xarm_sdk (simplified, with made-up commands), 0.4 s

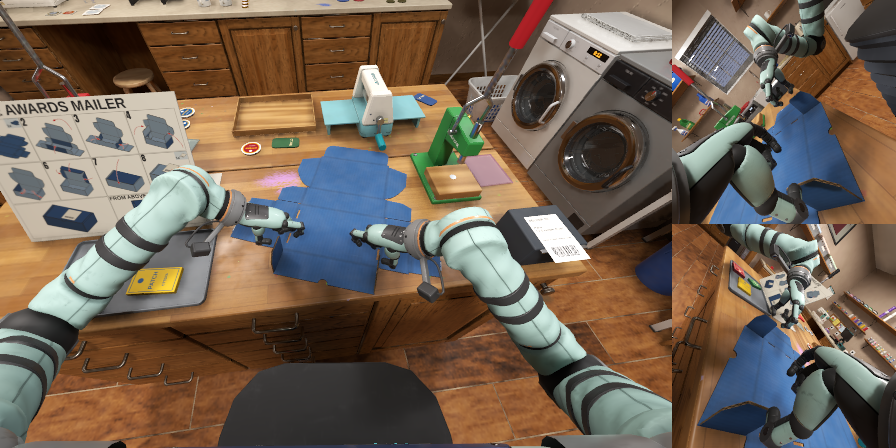R 367 -72 78, 12 15 -98, 57 80 19, 30, tips 13 11 91, 13 69 91, 5 37 62. L 401 105 78, 4 -19 -98, -16 97 -19, 30, tips 13 -10 91, 13 -69 92, 5 -37 62. Base. Head -1 49. Camera 110 0 531, 59 -1 -81, -1 -100 0
right.set_servo_cartesian([366.5, -72.4, 78.4, 168.8, 0.4, 144.7])
right.set_gripper_position(313)
right.move_thumb(12.6, 10.5, 90.7)
right.move_index(13.2, 69.0, 91.4)
right.move_middle(4.8, 36.6, 62.4)
left.set_servo_cartesian([401.5, 105.0, 77.7, -169.0, 0.4, -170.4])
left.set_gripper_position(315)
left.move_thumb(12.5, -10.0, 90.6)
left.move_index(13.2, -68.5, 91.7)
left.move_middle(5.1, -36.5, 62.4)
base.move(0.0, 0.0, 0.0)
head.move(-0.5, 49.2)

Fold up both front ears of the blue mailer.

right.set_servo_cartesian([345.9, -94.2, 51.6, 171.8, 0.0, 149.0])
right.move_thumb(12.9, 10.3, 90.0)
right.move_index(13.2, 69.1, 91.4)
right.move_middle(4.9, 36.3, 62.4)
left.set_servo_cartesian([396.6, 131.9, 51.4, -171.9, -0.1, -174.9])
left.move_thumb(12.6, -9.2, 90.2)
left.move_index(13.2, -69.1, 91.8)
left.move_middle(5.2, -36.6, 62.8)
head.move(-0.6, 49.1)
